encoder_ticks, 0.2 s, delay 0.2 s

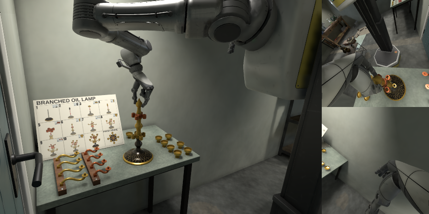R joints 75 71 -49 111 -104 81 -140, 585 -205 547, 0 -7 -100, 96 28 -2, 104, tips 9 -10 133, 25 112 135, 7 113 135, -11 113 131. L joints 56 78 -67 111 110 -77 -89, 497 380 289, 10 18 -98, 63 75 20, 14, tips 15 -29 134, 17 -71 135, 7 -48 68, -11 -47 60. Torso joints 873. Base. Camera -397 569 543, 91 -30 -28, -30 -95 5
2907,2854,1495,3306,867,2967,450,104,9,-10,133,25,112,135,7,113,135,-11,113,131,2682,2936,1288,3316,3301,1171,1032,14,15,-29,134,17,-71,135,7,-48,68,-11,-47,60,873,0,0,2048

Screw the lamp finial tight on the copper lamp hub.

2908,2854,1496,3306,868,2968,450,104,9,-10,133,25,112,135,7,113,135,-11,113,131,2723,2887,1245,3354,3205,992,640,0,16,-43,131,18,-57,131,7,-48,68,-11,-46,60,872,0,0,2048
